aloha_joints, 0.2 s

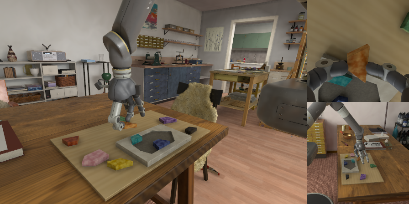R joints -54 45 -30 105 13 43 58, 543 246 824, 6 -9 -99, 53 -84 11, 29, tips 0 -28 158, 30 103 172, 0 24 161, -30 103 172. Torso joints 736. Camera 42 543 1070, 73 -63 -27, -64 -77 4
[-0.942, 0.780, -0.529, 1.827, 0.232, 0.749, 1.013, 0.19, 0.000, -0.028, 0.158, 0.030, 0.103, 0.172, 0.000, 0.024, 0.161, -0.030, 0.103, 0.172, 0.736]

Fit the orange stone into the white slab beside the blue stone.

[-0.866, 0.651, -0.422, 2.028, 0.191, 0.569, 0.737, 0.09, 0.000, -0.026, 0.157, 0.030, 0.101, 0.173, 0.000, 0.018, 0.158, -0.030, 0.101, 0.173, 0.736]
